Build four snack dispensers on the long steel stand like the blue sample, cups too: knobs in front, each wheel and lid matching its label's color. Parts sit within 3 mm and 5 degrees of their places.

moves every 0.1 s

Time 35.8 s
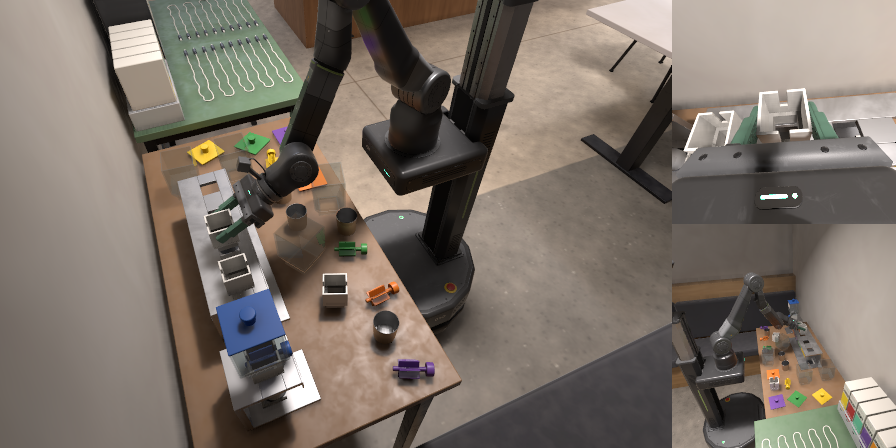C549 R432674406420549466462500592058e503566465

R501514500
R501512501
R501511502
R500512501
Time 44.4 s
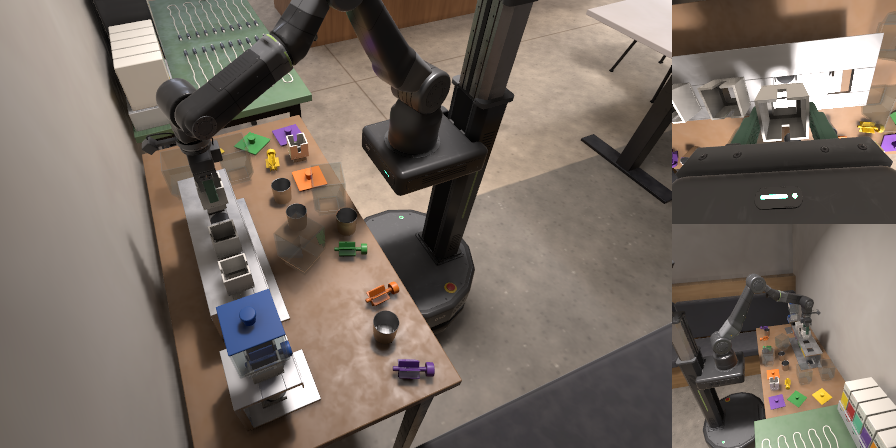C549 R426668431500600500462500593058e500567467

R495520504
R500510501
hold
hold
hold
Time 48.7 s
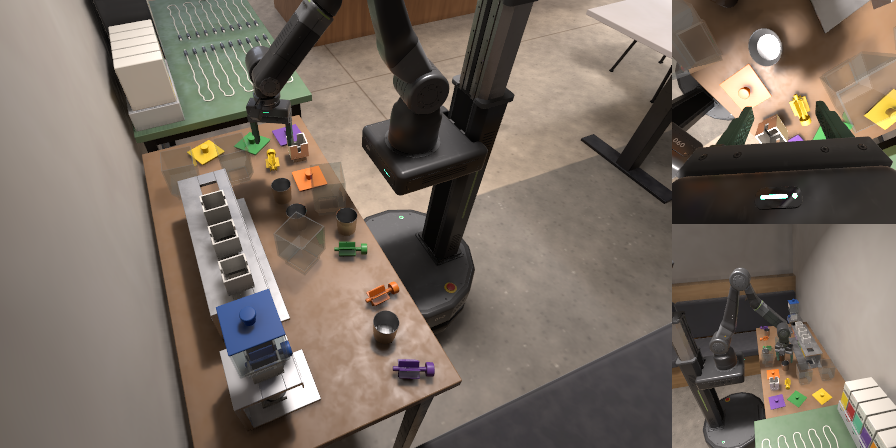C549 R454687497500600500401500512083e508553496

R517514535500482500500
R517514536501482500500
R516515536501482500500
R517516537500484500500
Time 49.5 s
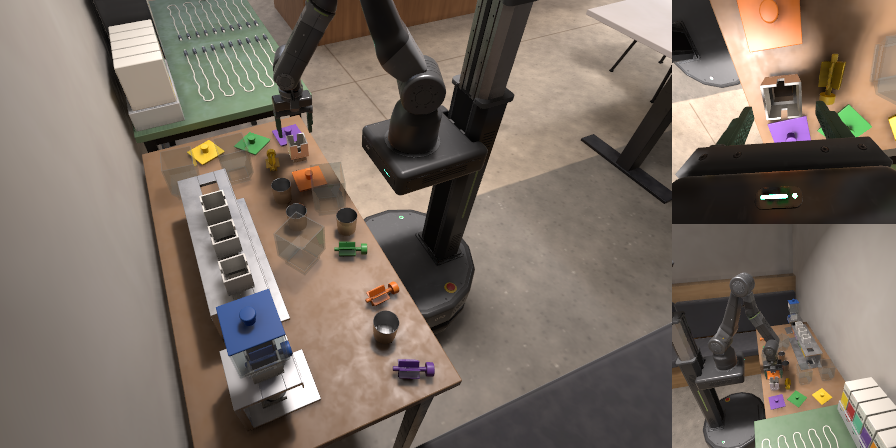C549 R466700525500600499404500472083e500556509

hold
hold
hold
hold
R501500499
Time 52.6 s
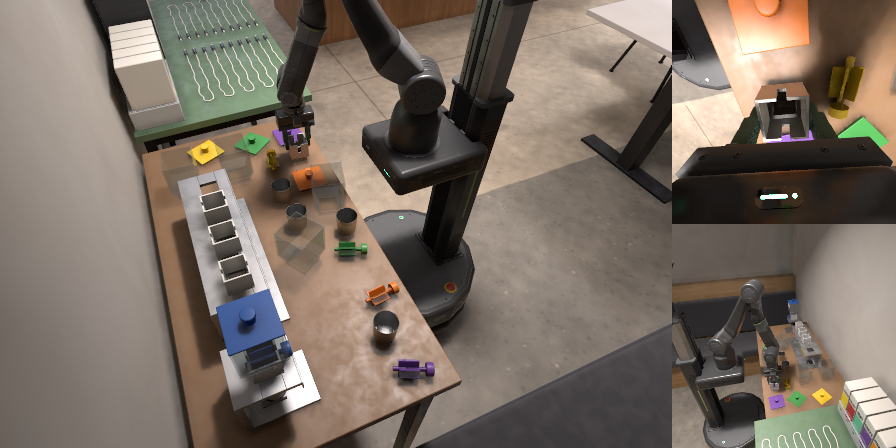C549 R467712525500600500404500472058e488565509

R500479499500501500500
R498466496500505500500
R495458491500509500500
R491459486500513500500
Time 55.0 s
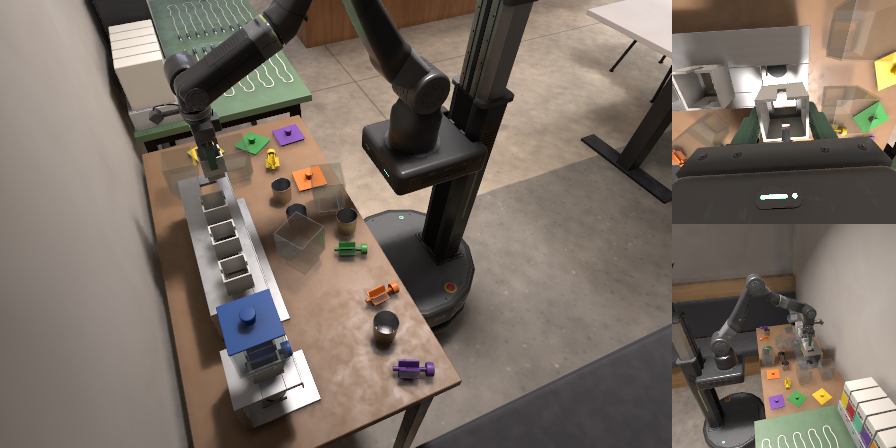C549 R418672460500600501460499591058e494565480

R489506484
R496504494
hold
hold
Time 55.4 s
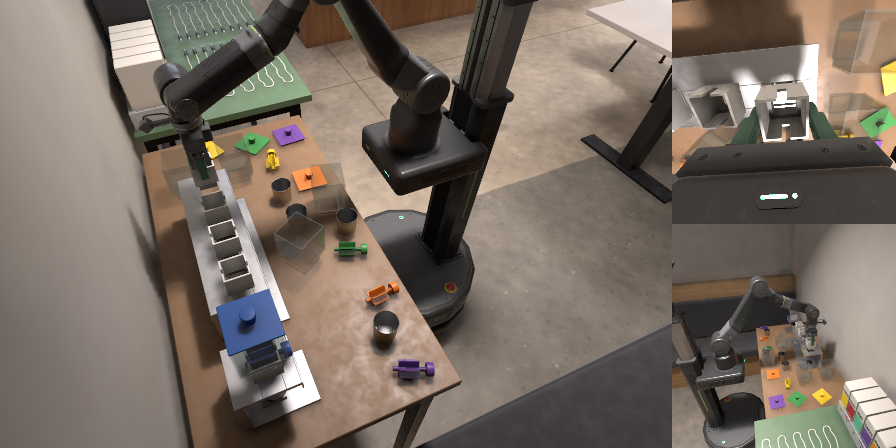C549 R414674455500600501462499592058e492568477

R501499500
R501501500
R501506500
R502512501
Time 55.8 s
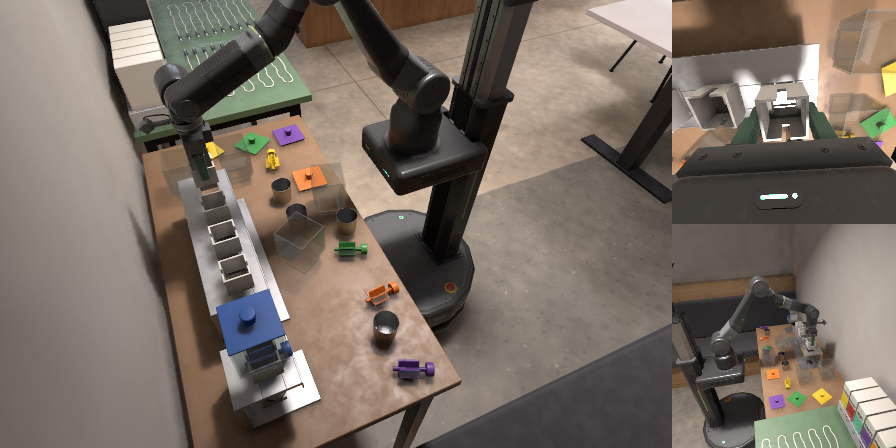C549 R415675455500600500462499592058e491569477

R502513501
R501512500
R500511500
R501511500
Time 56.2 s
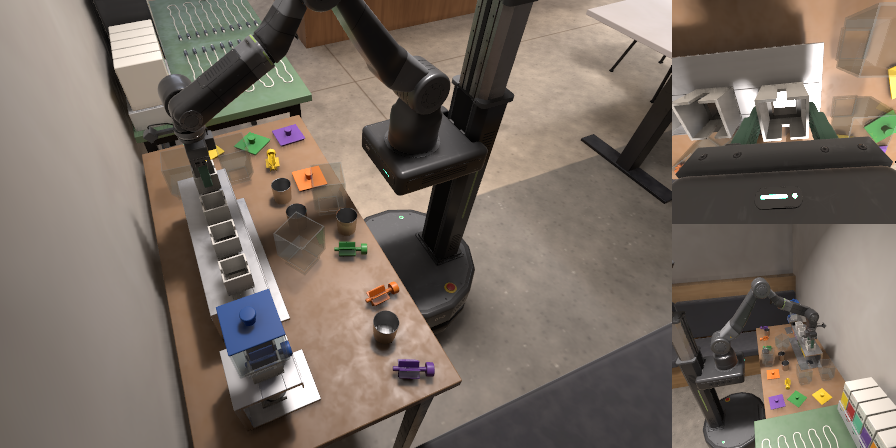C549 R415681455500600501462499592058e489571476

R501508501
R501506501
hold
R501501500
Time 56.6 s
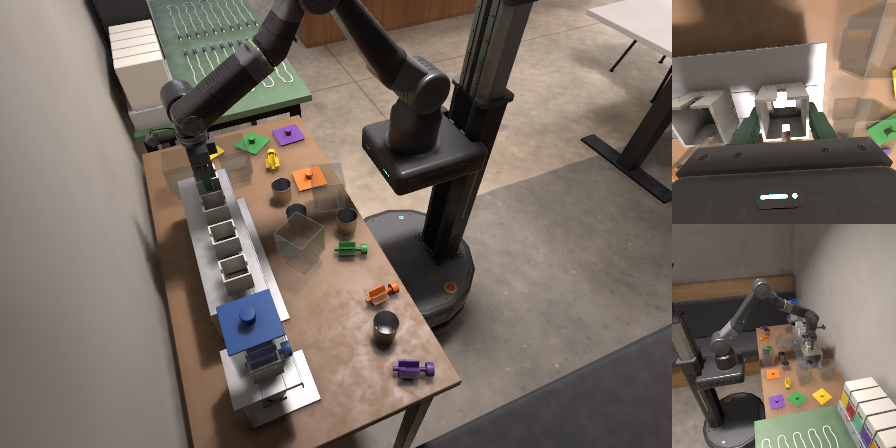C549 R415684455500600500461499592058e488572475

hold
hold
R501499500
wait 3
R501499501500500500518
hold
hold
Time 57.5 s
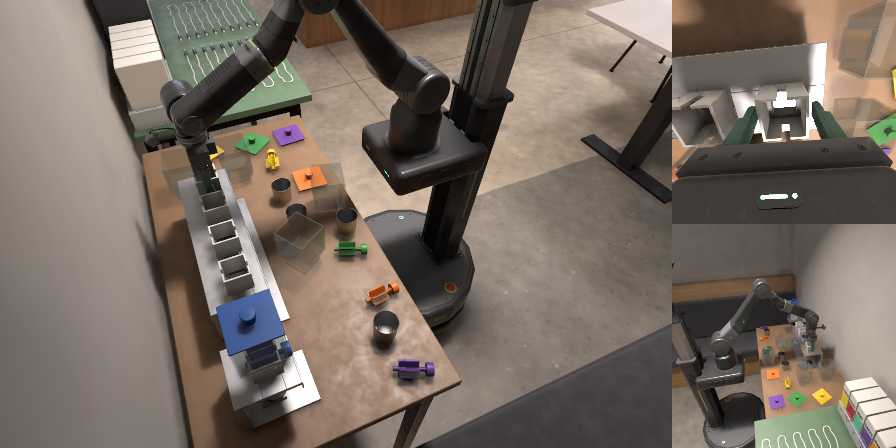C549 R415684455500600501462499592076e488572475

hold
R501496500
R501488500
R502479502
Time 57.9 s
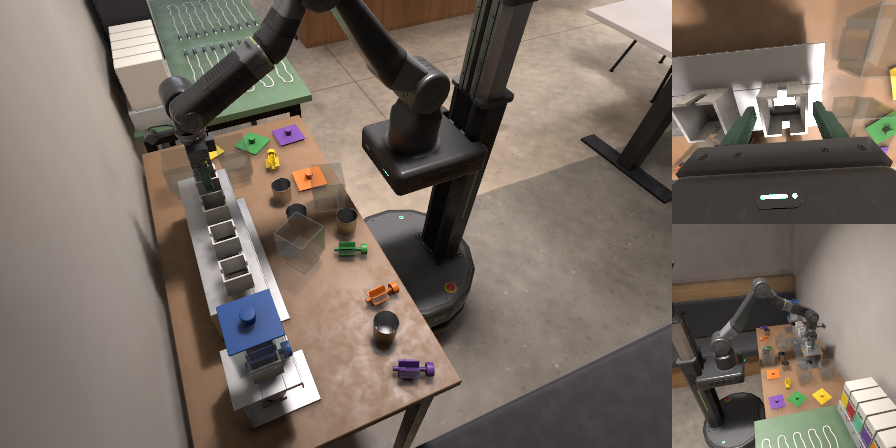C549 R415680455500600501462499592076e489571476

R504470505
R509470513500497500478
R517478524500491500500
R523490533500486500500
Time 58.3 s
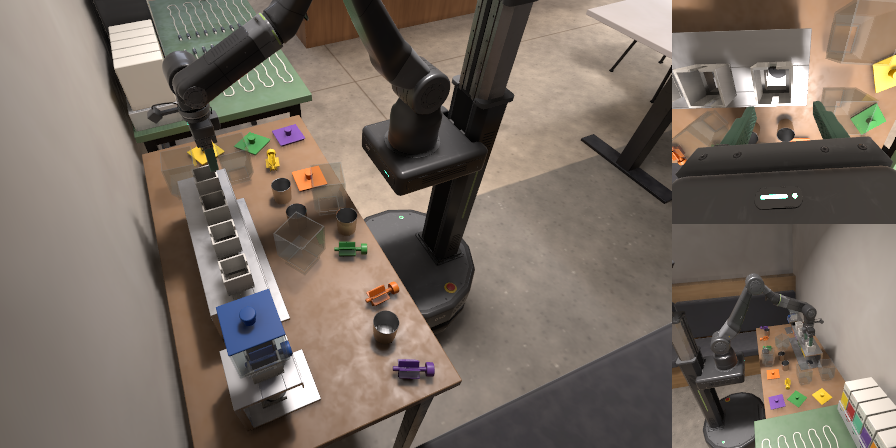C549 R420670463499600500453499588072e496564481

R524498535500483500500
R523502534500482500500
R521505533501482500500
R520507533501482500500
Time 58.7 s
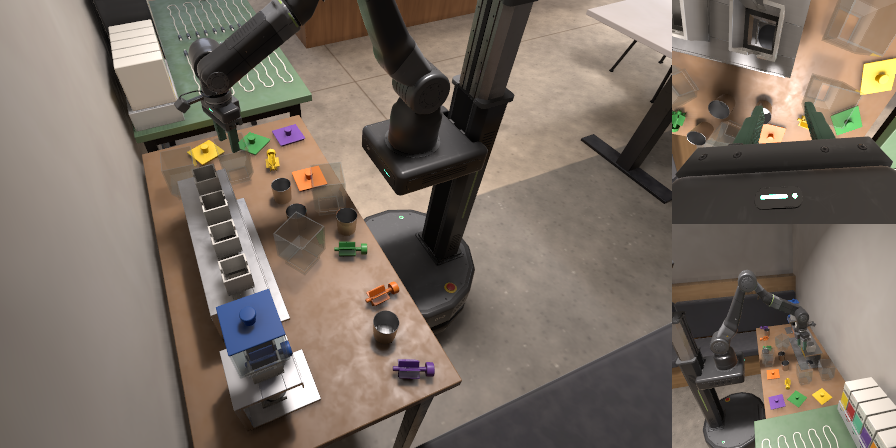C549 R429672478499600500431499573054e503558488

R520509532500481500500
R519510533500481500500
R518512533500482500500
R517513533500482500500
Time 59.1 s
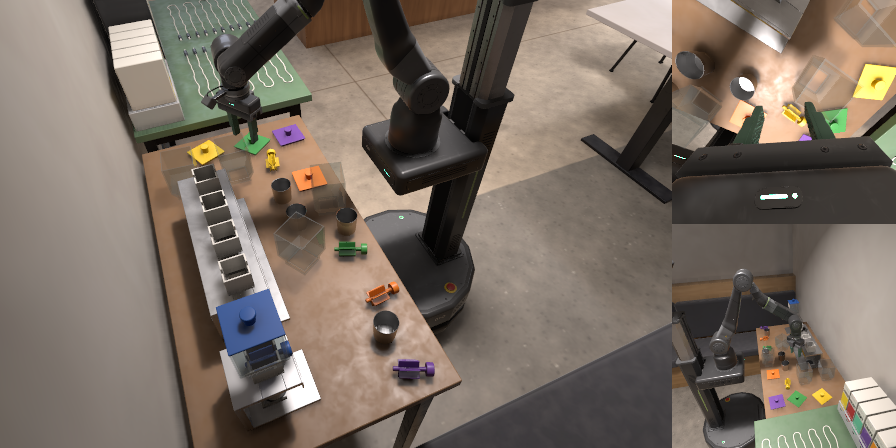C549 R437677492499600499414500551054e505555495

R516514533501482500500
R514515533501481500500
R513517532500481500500
R512519532500482500500
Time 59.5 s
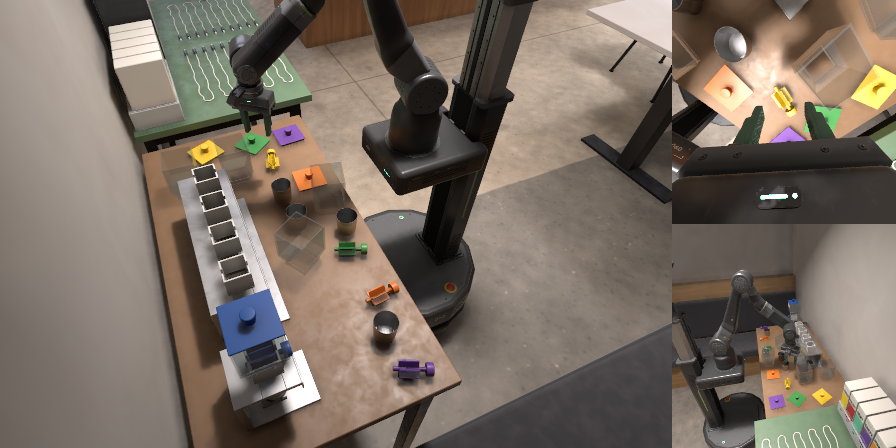C549 R443684506500600499403500524054e504555500

R510521532501482500500
R507523530501481500500
R505526528500481500500
R502529525500482500500
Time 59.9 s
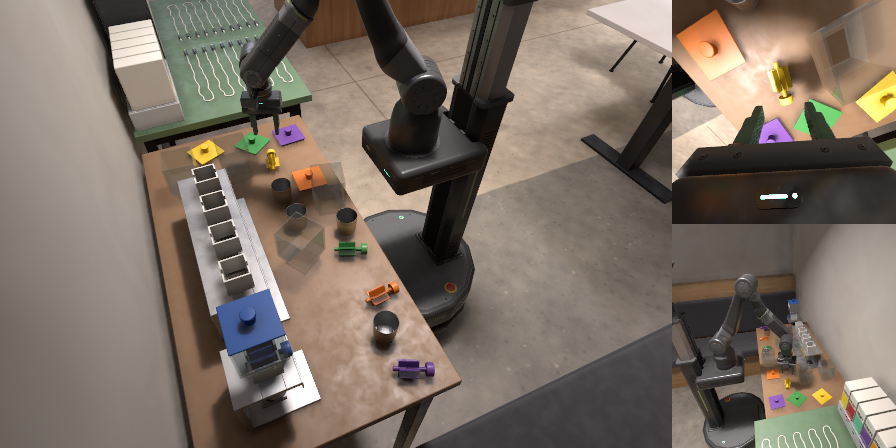C549 R445695519500600499400500496054e497559506

R499534521501485500500
R498535515501489500500
R499528508500493501500
R500517503500497501500
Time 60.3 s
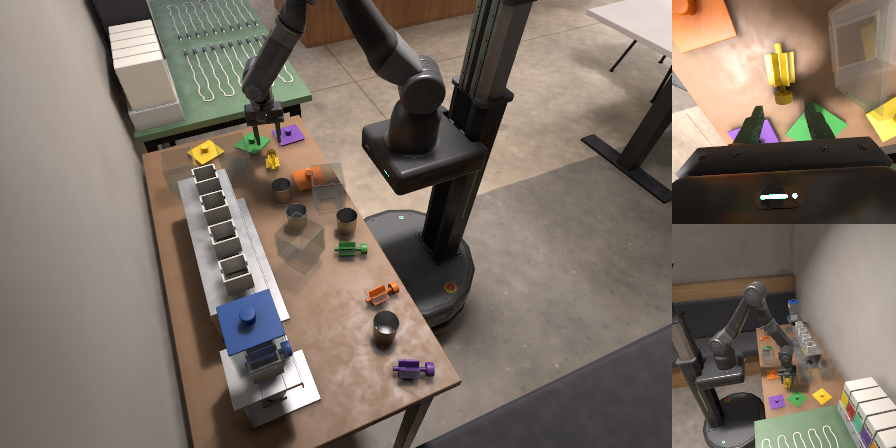C549 R444708524500600499402500482054e485567509

R501507501
hold
hold
R501506498
R501513497
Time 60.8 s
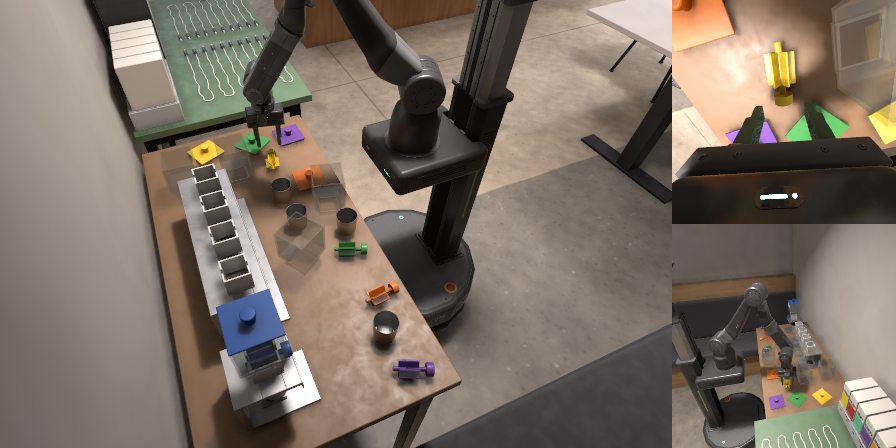C549 R444711524500600499402500481054e483569509

R502520498
R501523499
R501520500
R501514500
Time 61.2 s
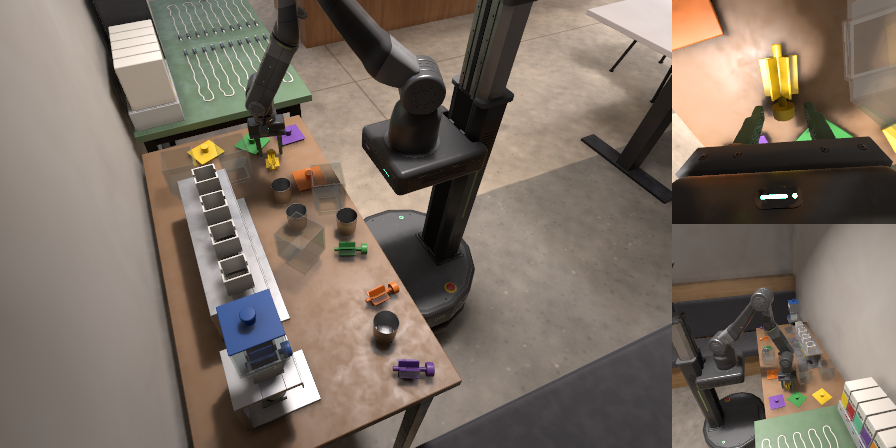C549 R444720524500600500402500481054e476575508

R502507500
R501502499
hold
R501499500500500500463
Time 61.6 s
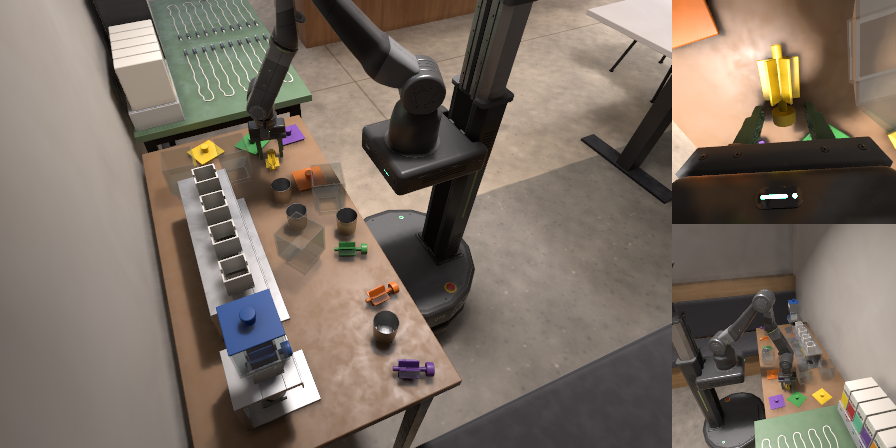C549 R445722524500600500402500482054e475577508

hold
hold
hold
hold
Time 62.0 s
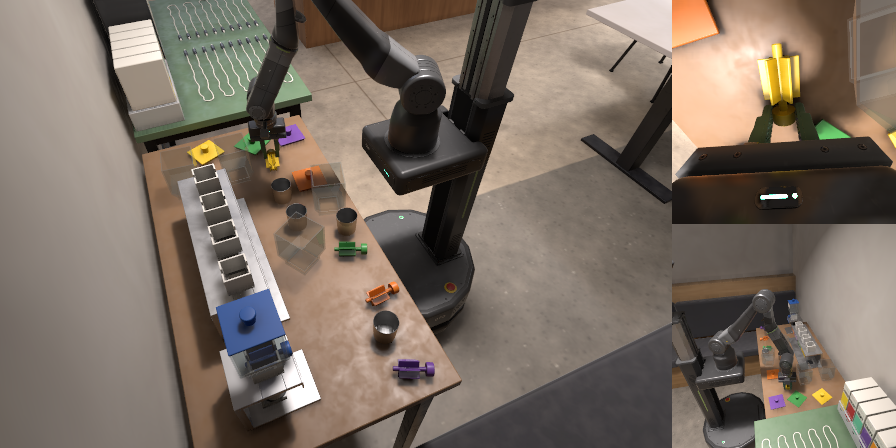C549 R445722524500600499402500482028e475577509

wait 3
R501490500
R502478499500502500500
R508465496500505500500
R514457491500509500500
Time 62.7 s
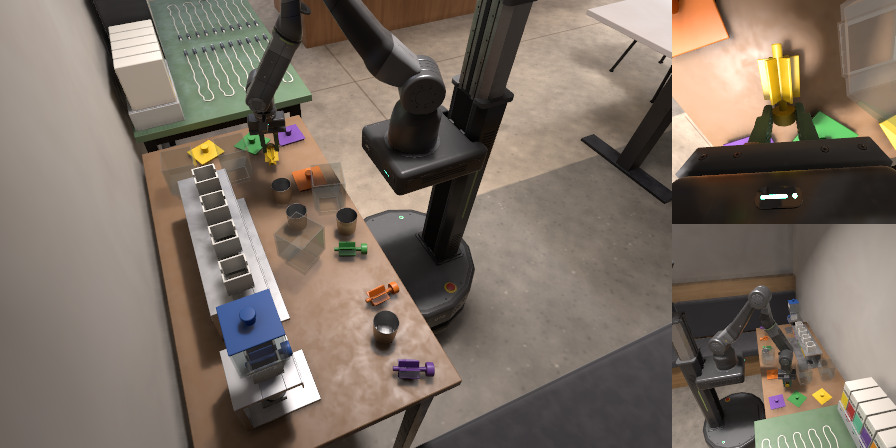C549 R446713523500600499401500485028e481570508

R516456486500514500500
R516460482500518500500
R514464478499519499500
R511465474499519499500
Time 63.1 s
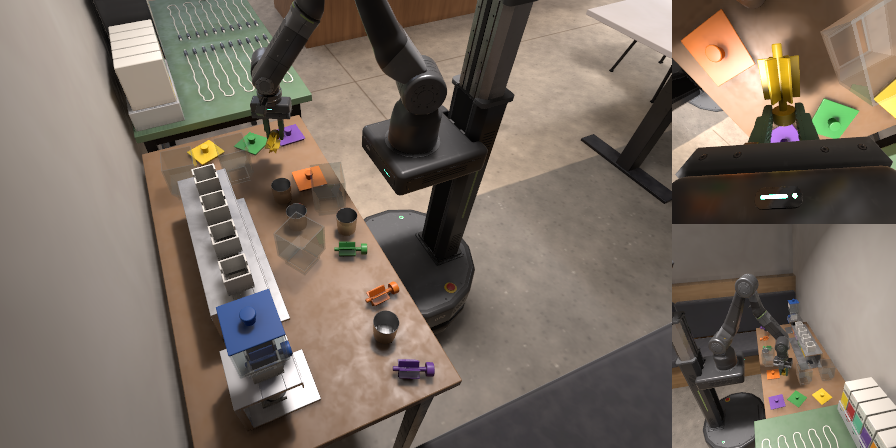C549 R452696516499600499400500510028e499558504

R506467471500519499500
R502469470500519499500
R497471468499520500500
R493473467499520500500
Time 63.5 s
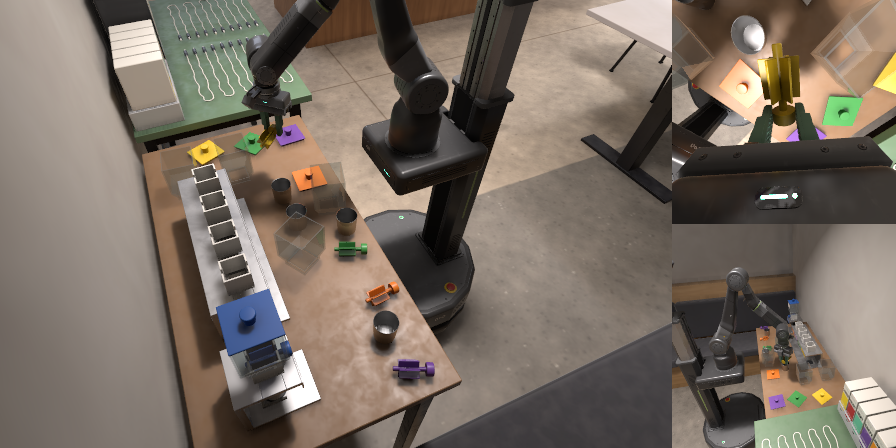C549 R453682503500600500408500538028e511551500

R490475466500519499500
R487477465500519499500
R484480465499520500500
R481482466499520500500
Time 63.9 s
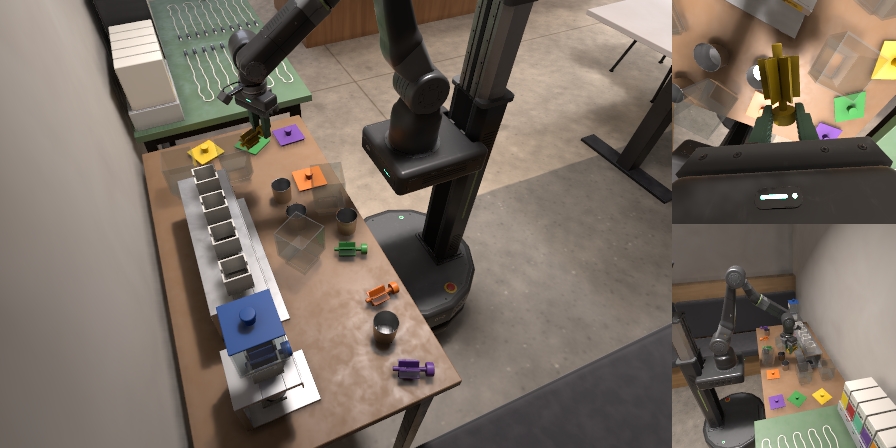C549 R447672488500600500423501564028e514551495

R479484466499519500500
R477486466499519500500
R475490466499519500500
R474493466499519500500
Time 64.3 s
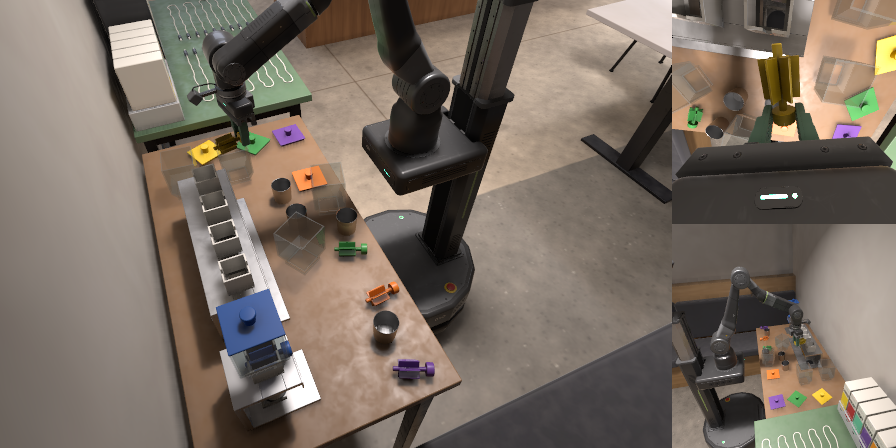C549 R437666473501600499445501583028e510554489

R472500467499516500500
R473507470500513500500
R481514480500508500500
R491515491
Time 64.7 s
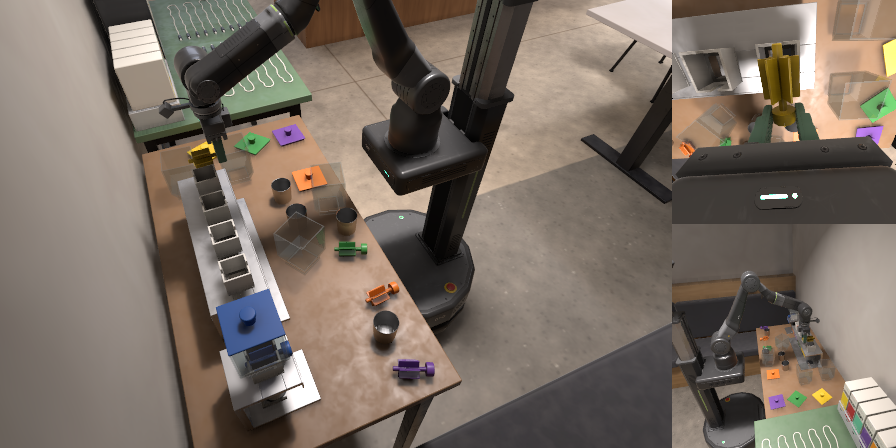C549 R426669460501600499462501592028e500561482

R498509498
hold
hold
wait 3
R501500501
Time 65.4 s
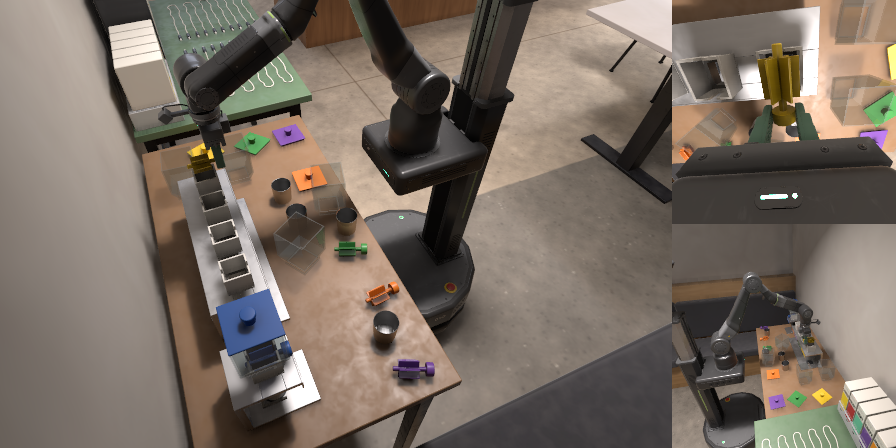C549 R425672460501600498462502593028e499562481

R501499502
hold
R501499501
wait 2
R501505499
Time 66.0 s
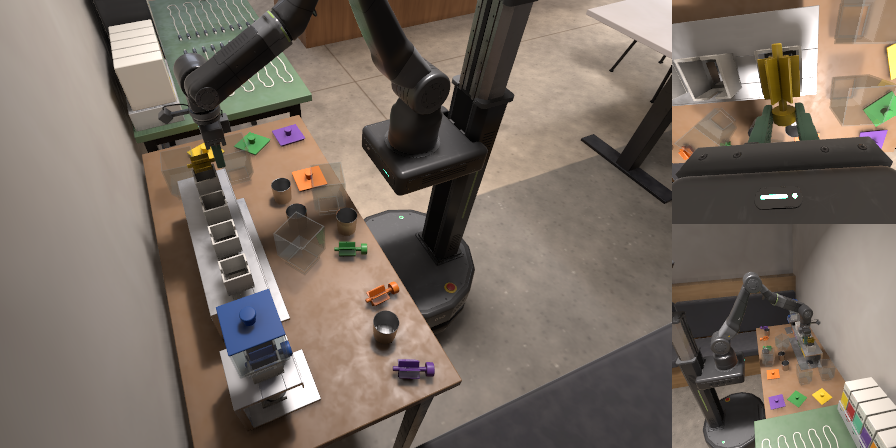C549 R425672460501600498462502592028e499562481

R501510499
R501512499
R501511500
R501511500
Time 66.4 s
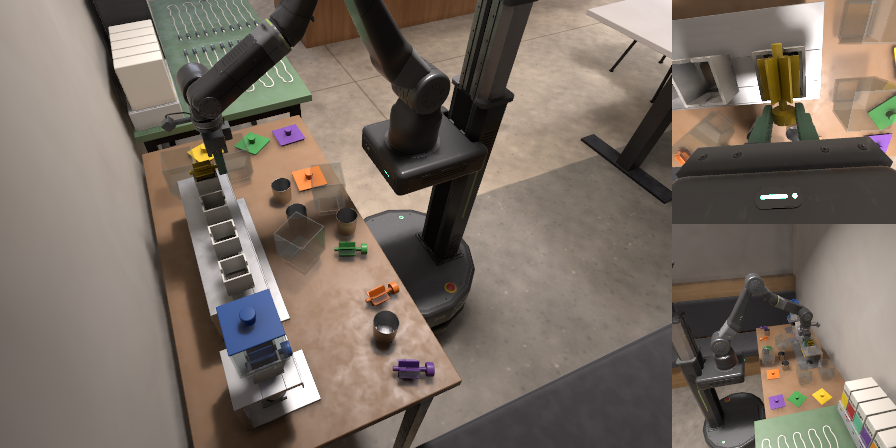C549 R425677459501600498462502592028e497564480

R501511501
R501511501
R501511500
R501511500
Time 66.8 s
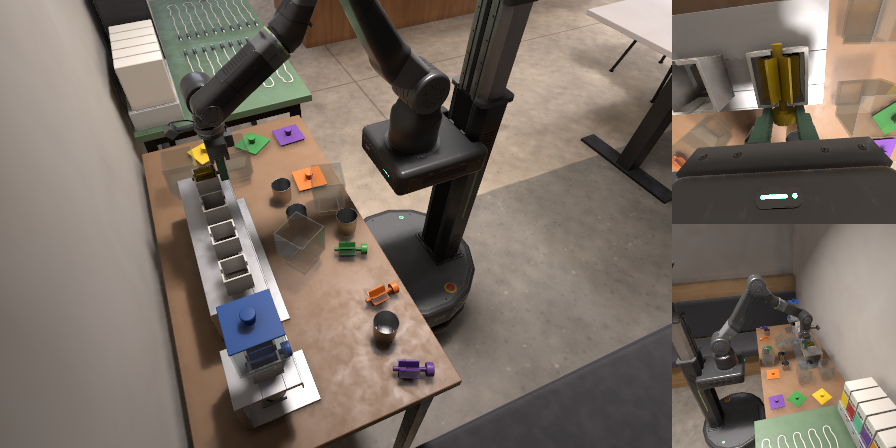C549 R425683459501600498462502592028e495565479

R501511500
R501509501
R501506501
R500503501500499500500
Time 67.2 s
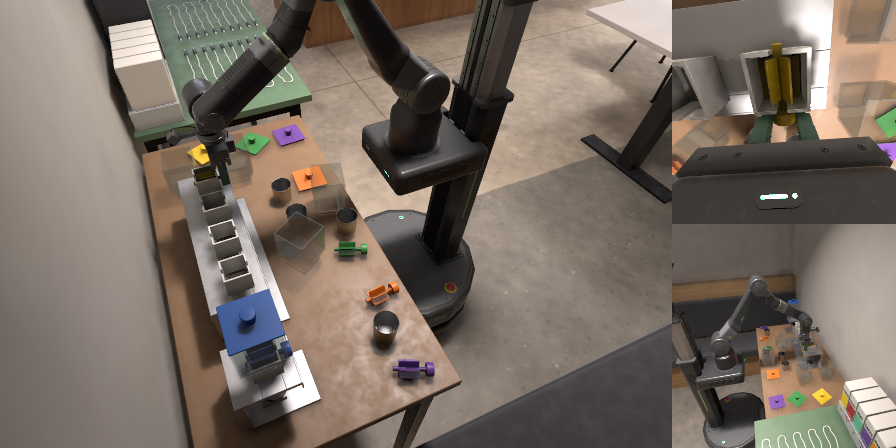C549 R425686460501600498462502592028e493567478

R500501501500497500500
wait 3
R501499500500500500500
hold
hold
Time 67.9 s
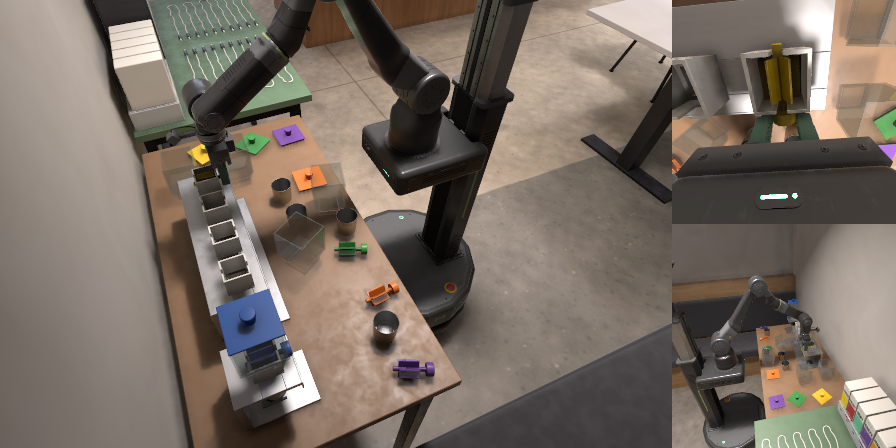C549 R425686460501600498460502592028e493567478

hold
R501500500500500500518
hold
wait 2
R501495501
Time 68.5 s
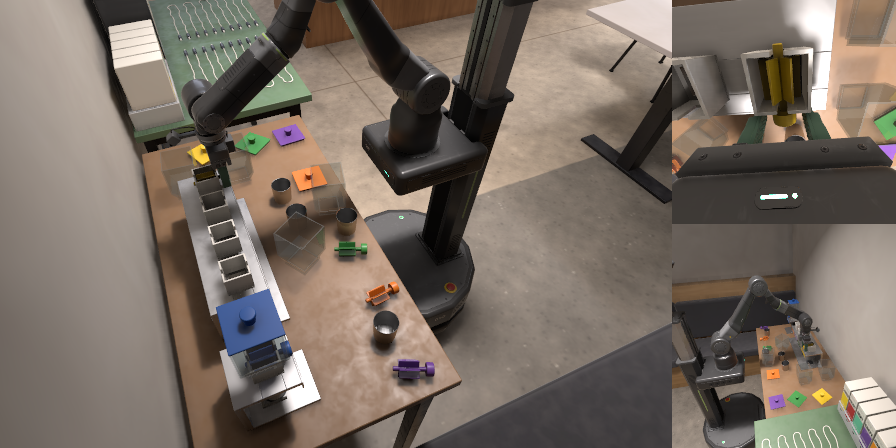C549 R425686460501600499460502592046e493567478

R501486502
R502479501
R506475498
R515477492
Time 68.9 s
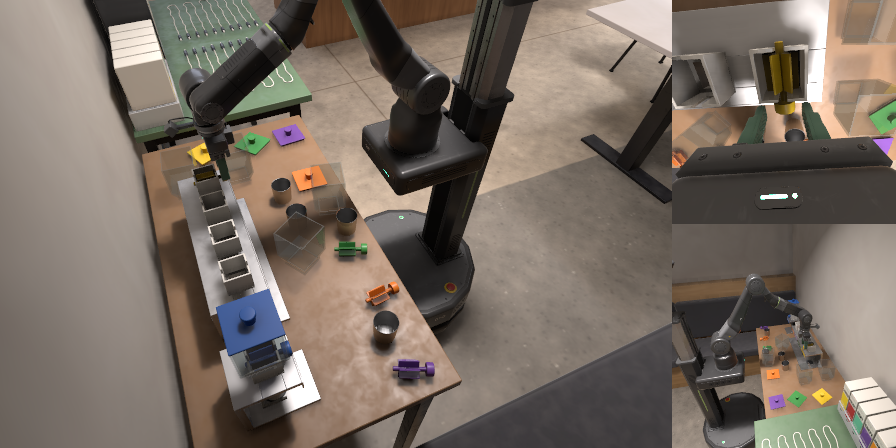C549 R426679459501600498460502592046e497564480

R528485484
R539493478500500501508
R545498474
R548500473500499500500
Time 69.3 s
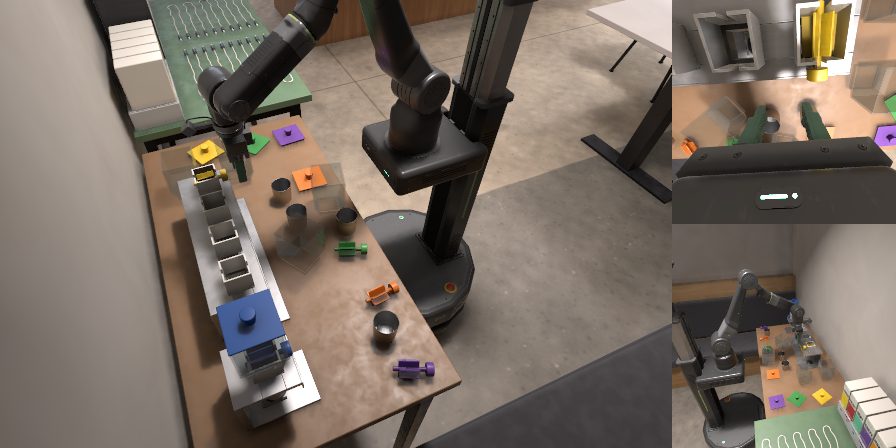C549 R438675452500600499460501592046e508558478

R548502473
R548504473500499499500
R548505473500499499500
R548506473500499500500
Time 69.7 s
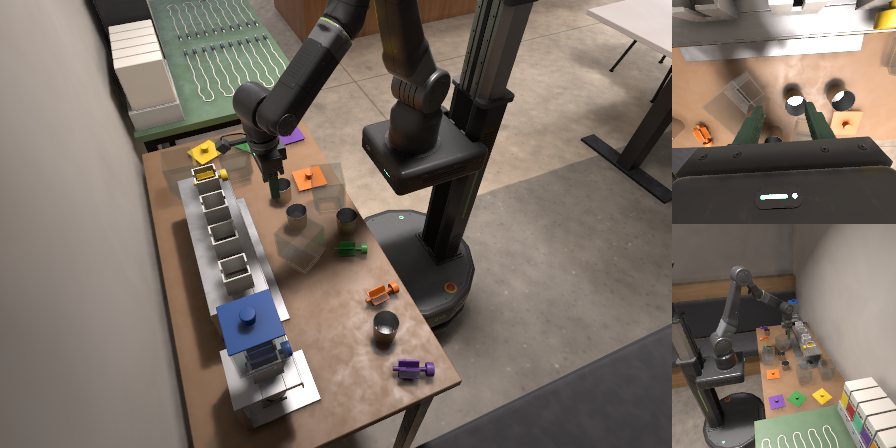C549 R461676438500600499459501591054e519554474

R548507473500499500500
R548508473500499500500
R547509473
R547510474500498499500
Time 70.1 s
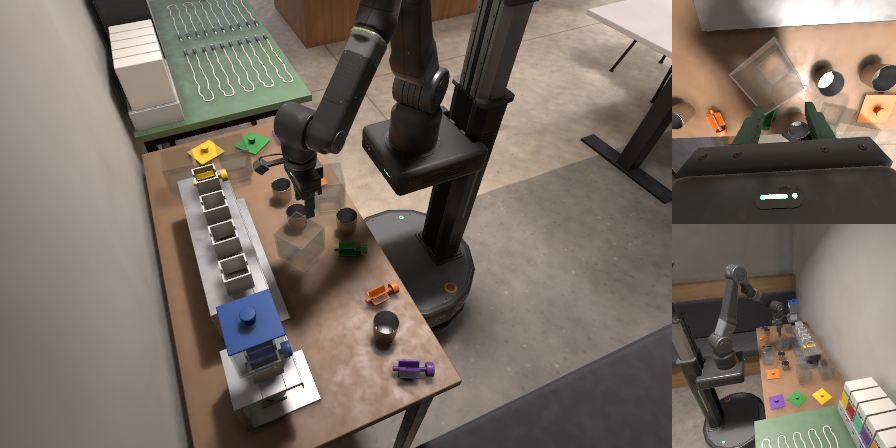C549 R482680426499600500457500591054e529553469

R547511474
R547512474
R546514474499499500500
R545515474
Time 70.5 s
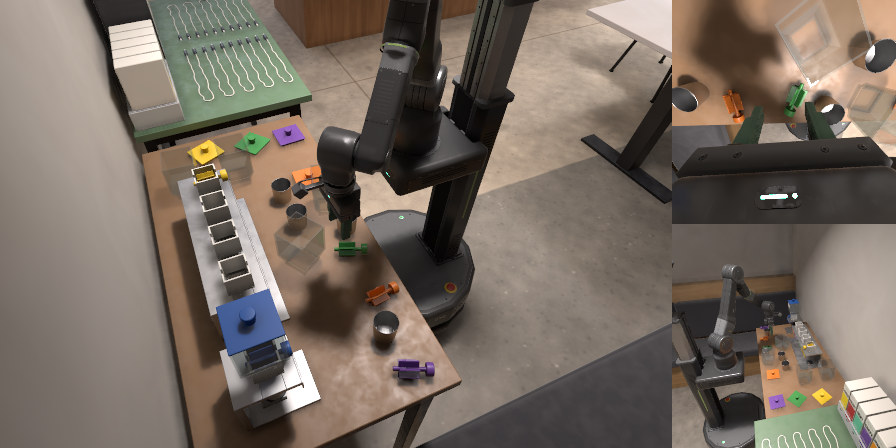C549 R502686414499600500456500590054e537555461

R545517474500499499500
R544520475500499499500
R542523476
R539526478499499500500
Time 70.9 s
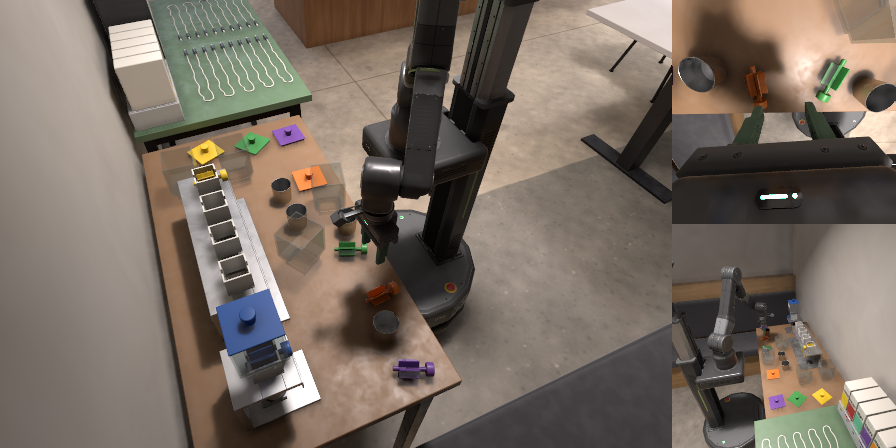C549 R522695403499600501455499589054e546560450

R534530480
R526531485500499500500
R515526492
R506518497
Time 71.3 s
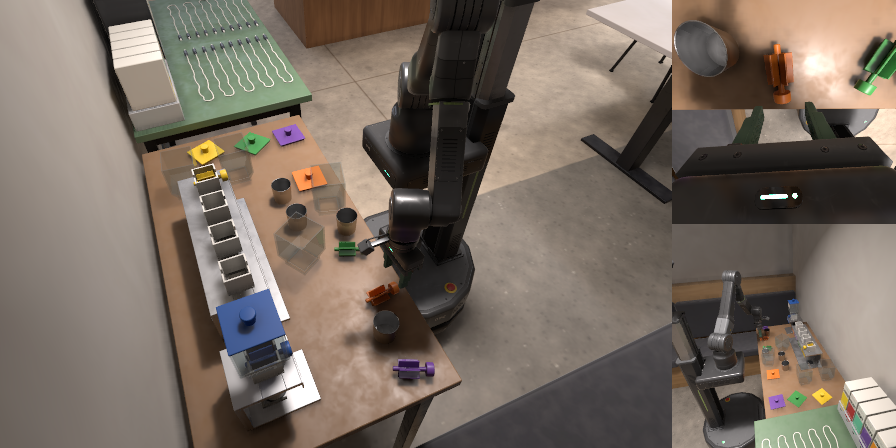C549 R533707396499600501453499588054e552568439

R501508500499500499500
hold
hold
hold
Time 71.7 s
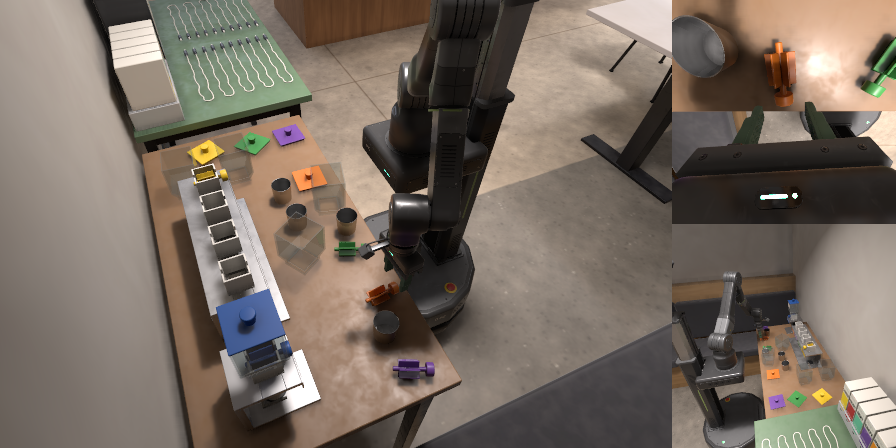C549 R533709396500600500453500588054e552570437

hold
hold
hold
R499499501
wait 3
R500506501
R500514500
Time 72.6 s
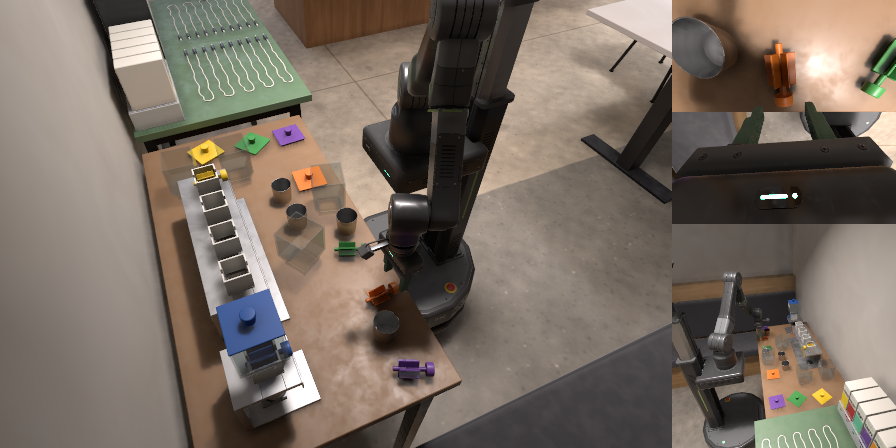C549 R533710396500600500453500588054e551570437

R500521500
R499524501
R499521501
R500515501
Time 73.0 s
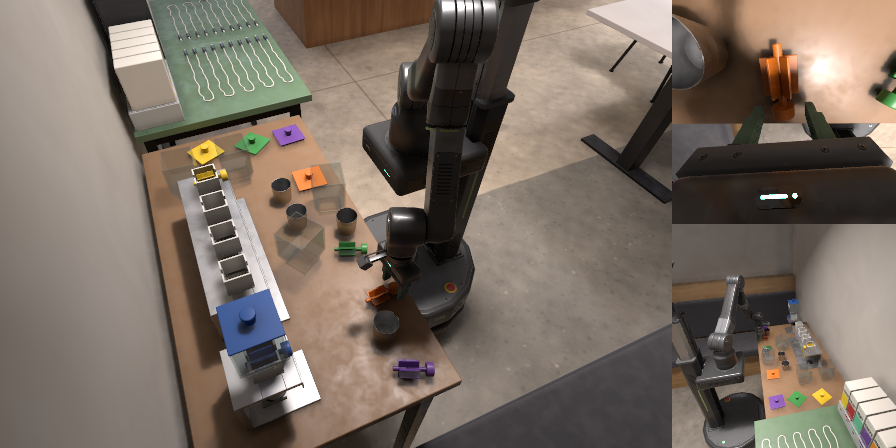C549 R533720396500600500453499588054e551577430

R500507501
R500502501
hold
R500499501500500500463
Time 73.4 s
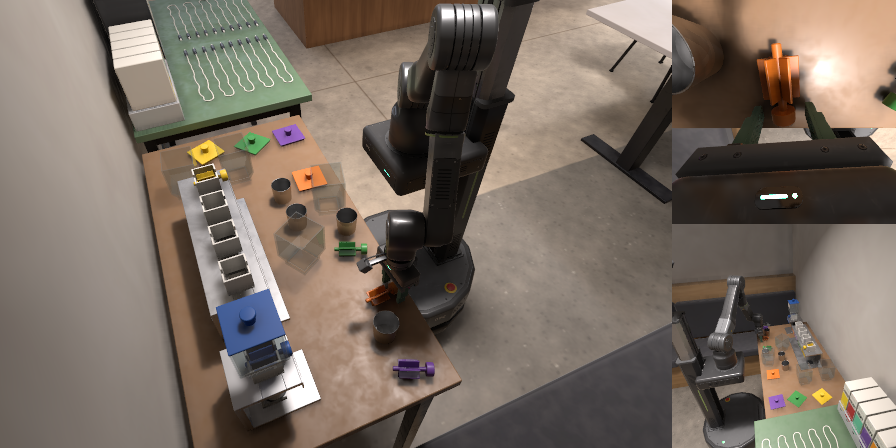C549 R533722396500600500453500588054e551579429

hold
hold
hold
hold
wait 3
